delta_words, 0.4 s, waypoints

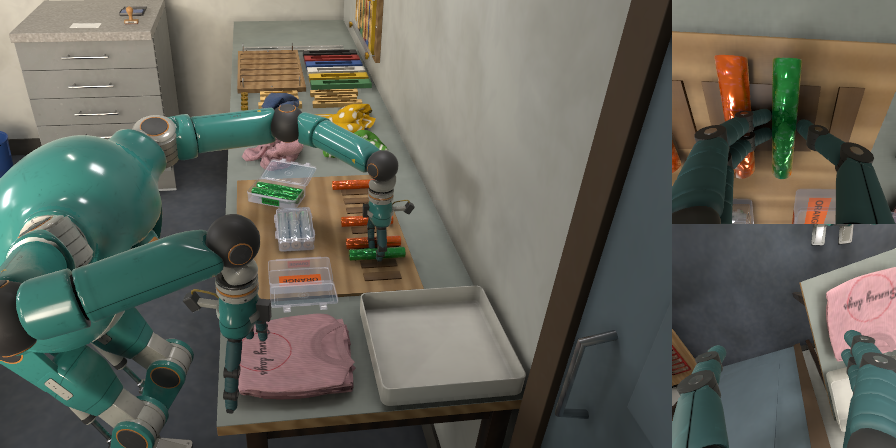R -128 712 679, 0 100 0, 14 0 99, 126, tips 0 -75 146, 12 74 147, -12 74 147. L 122 899 1247, 1 100 -2, 12 -2 -99, 27, tips 0 23 146, 12 -22 146, -12 -21 146. Base. Camera 933, 1 55 83, 100 -2 0

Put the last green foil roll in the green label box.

R right 1 L down 4 away 2 tipaway 0 close 18t500494498i500503500m500504499 B500500500
